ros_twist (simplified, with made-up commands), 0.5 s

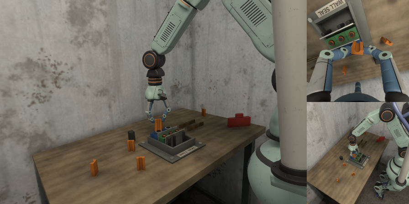R 420 149 135, 2 0 -100, 78 63 1, 89, tips 0 -25 147, 18 12 147, -97 56 127. Base. Camera -186 625 397, 77 -59 -24, -62 -78 -6

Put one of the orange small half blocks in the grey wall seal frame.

twist: {linear: {x: -0.110, y: -0.007, z: -0.003}, angular: {x: 0.01, y: -0.01, z: 0.83}}
gripper: {position: 0.075}
thumb: {thumb_x: 0.000, thumb_y: 0.000, thumb_z: 0.000}
index: {index_x: 0.000, index_y: 0.000, index_z: 0.000}
middle: {middle_x: 0.000, middle_y: 0.000, middle_z: 0.000}
cmd_vel: {linear: {x: 0.000, y: 0.000}, angular: {z: 0.000}}
